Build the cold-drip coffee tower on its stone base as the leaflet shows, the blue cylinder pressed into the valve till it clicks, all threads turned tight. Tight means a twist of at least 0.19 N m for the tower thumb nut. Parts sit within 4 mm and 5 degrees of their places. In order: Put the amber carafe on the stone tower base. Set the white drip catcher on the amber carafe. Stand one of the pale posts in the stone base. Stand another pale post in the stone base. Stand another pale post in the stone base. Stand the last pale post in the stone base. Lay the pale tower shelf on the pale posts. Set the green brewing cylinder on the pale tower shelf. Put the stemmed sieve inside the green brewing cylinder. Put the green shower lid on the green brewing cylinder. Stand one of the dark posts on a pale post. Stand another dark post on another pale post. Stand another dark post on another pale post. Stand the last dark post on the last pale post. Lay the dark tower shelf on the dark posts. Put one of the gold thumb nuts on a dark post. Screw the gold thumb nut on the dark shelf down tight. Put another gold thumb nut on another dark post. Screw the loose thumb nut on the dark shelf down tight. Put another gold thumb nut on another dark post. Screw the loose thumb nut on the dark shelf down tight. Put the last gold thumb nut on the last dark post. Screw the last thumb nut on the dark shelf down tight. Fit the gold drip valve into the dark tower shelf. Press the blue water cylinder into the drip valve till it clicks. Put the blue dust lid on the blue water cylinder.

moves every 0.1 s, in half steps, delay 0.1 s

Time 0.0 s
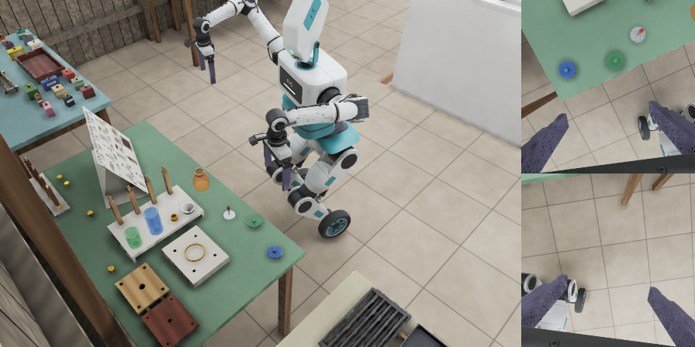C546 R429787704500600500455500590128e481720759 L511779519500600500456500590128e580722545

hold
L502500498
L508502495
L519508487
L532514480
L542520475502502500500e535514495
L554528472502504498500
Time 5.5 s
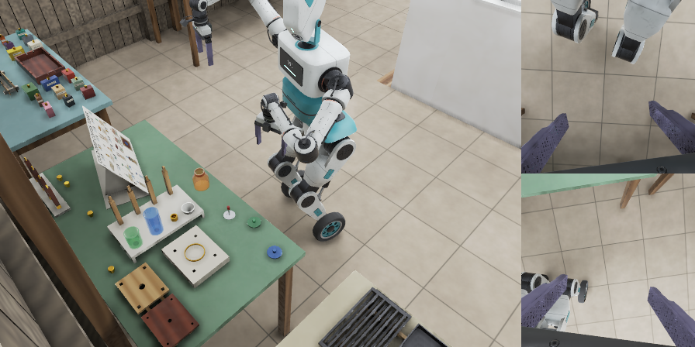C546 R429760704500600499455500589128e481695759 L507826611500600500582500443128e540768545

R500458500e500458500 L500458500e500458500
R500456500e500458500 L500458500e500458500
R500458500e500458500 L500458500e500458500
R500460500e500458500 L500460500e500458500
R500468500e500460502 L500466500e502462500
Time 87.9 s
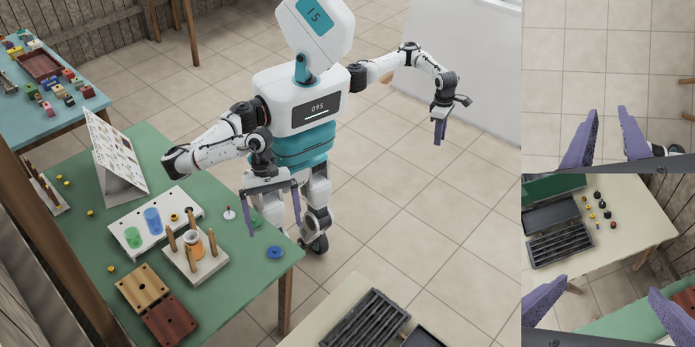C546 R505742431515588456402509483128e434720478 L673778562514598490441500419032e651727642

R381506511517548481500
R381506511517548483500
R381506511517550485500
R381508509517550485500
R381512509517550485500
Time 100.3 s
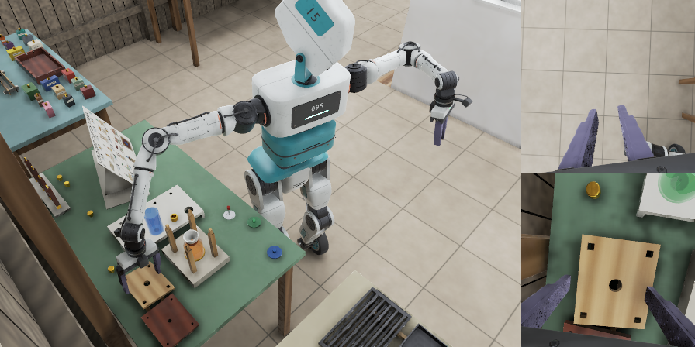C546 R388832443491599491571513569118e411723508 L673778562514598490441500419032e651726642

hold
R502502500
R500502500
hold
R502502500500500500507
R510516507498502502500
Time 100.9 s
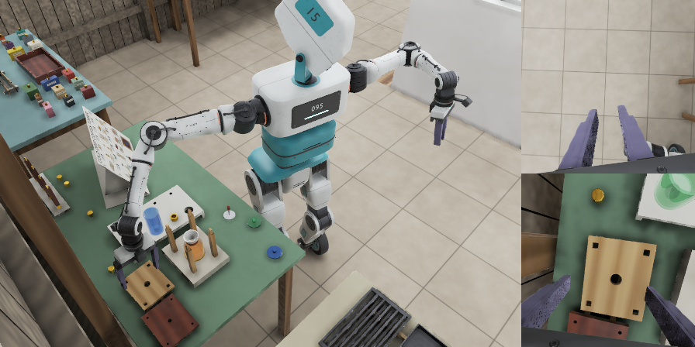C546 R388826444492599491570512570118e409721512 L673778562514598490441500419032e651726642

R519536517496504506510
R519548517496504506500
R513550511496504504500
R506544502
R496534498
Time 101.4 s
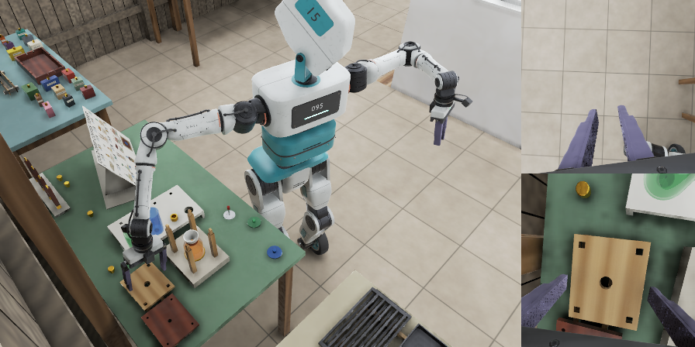C546 R392836446488599488571517568128e410721511 L673778562514598490441500419032e651726642

R491518491
R489506489
R487500487
R485498485
R487500485
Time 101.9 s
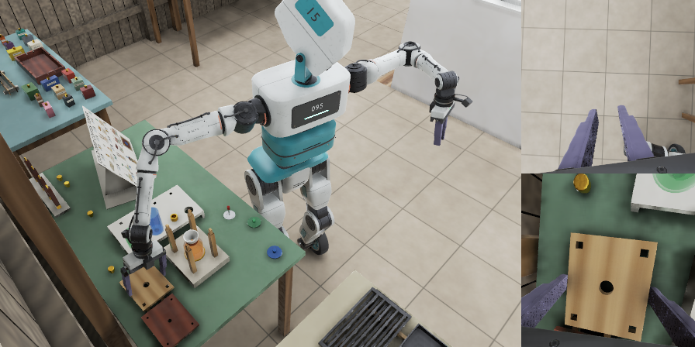C546 R389841444488599488572517567128e412724506 L673778562514598490441500419032e651726642

R487500487
R489500491
hold
R502486502
R504470504
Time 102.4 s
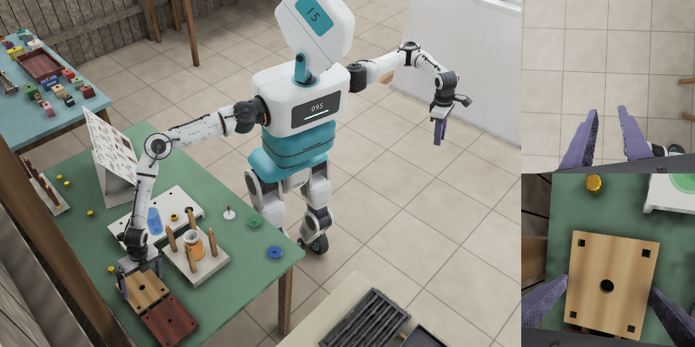C546 R387841442488599488572517568128e413725504 L673778562514598490441500419032e651726642

R498470502506500494500
R492480495513500487500
R493492491515500483500
R495498492515500483500
R496500494
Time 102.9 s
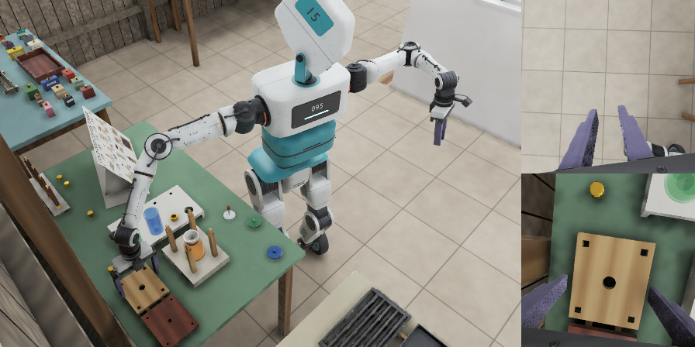C546 R386835441496600496573506568128e414726502 L673778562514598490441500419032e651726642

R498500498502500498500
R498500500500500500500
R500500500
R500502500
R500510500
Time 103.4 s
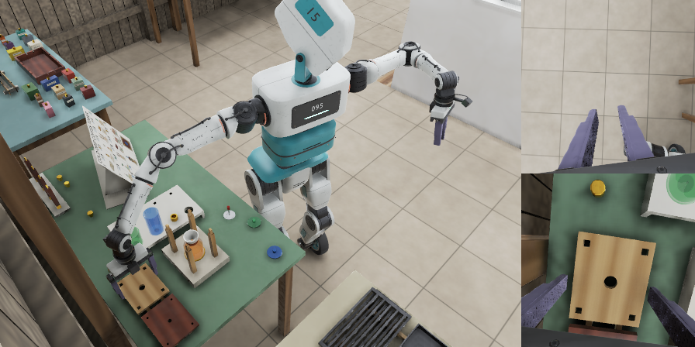C546 R386835441500600500573500569128e417729498 L673778562514598490441500419032e651726642

R498520502
R498524502
R496522500
R498522500
R500524500
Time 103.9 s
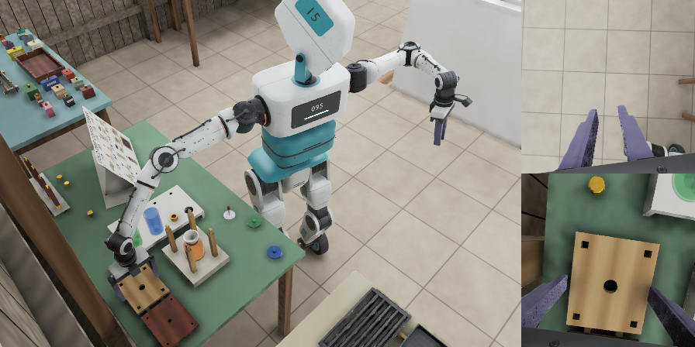C546 R385840441500600500573500569128e419733495 L673778562514598490441500419032e651726642

R500524500
R500524500
R500522500
R500516500
R504516502
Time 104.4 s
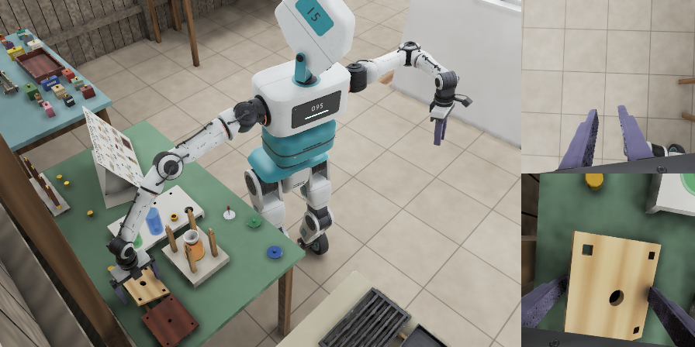C546 R386845441501600500573499568128e421736492 L673778563514598490441500419032e651726642

R508514507
R506512504
R506512504
hold
hold
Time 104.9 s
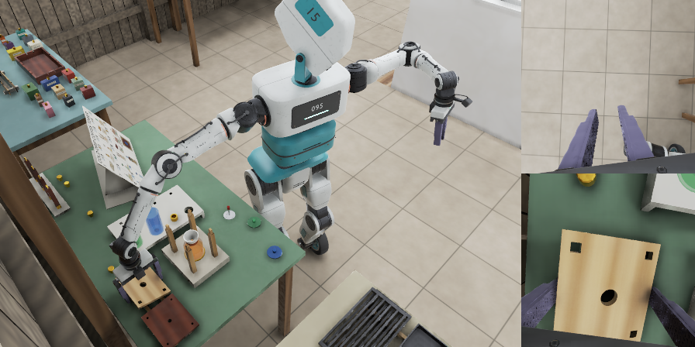C546 R387847443501600500573499569128e420735494 L673778562514598490441500419032e651726642

R496500498
R494500494
R494500494
hold
hold
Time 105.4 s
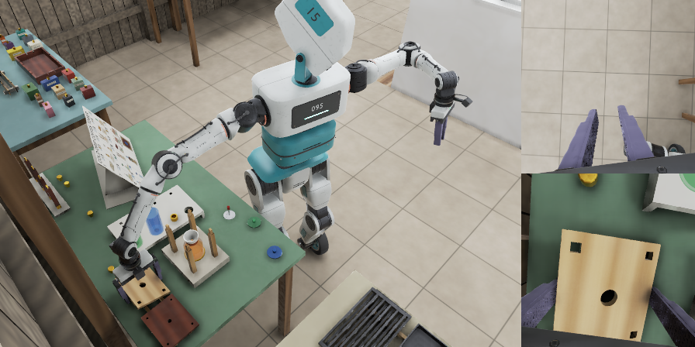C546 R387847442500600500573500569128e421736493 L673778562514598490441500419032e651726642

R498504500
R498504500500500500494
hold
hold
hold
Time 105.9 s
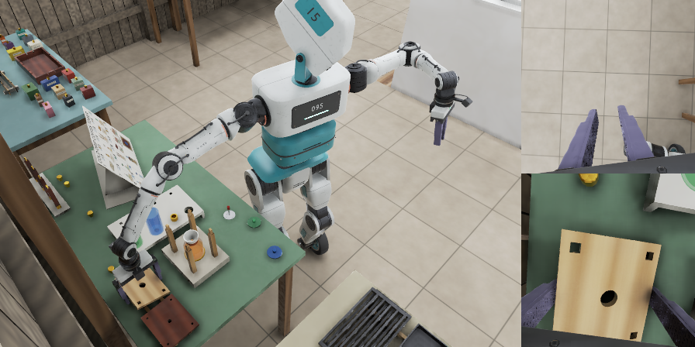C546 R387847442501600500573499569128e421736493 L673778562514598490441500419032e651726642

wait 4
R500500500
R500496500
R500492500
R500492500
hold
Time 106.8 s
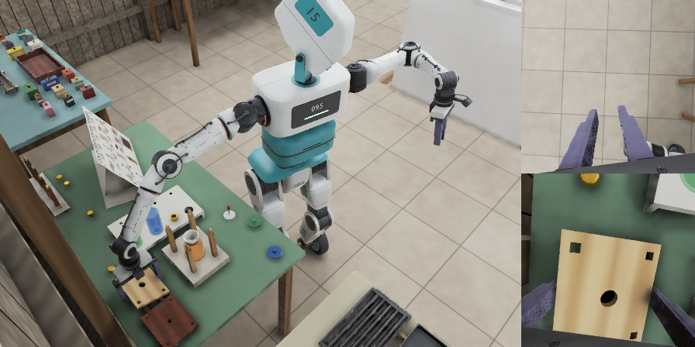C546 R386846442500600500573500569127e420735494 L673778562514598490441500419032e651726642

hold
hold
R500470500
R502440500500498500500
R510408501498486500500
R524390502498468498500
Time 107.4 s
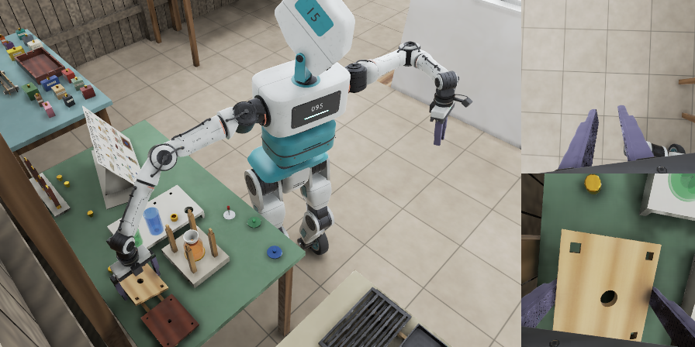C546 R387837442500600500571500570127e417730497 L673778562514598490441500419032e651726642

R540388503494440498500e459460583
R558394502492414499500e468474580
R568398501490404501500
R570398501492402503500
R570400499492400503500
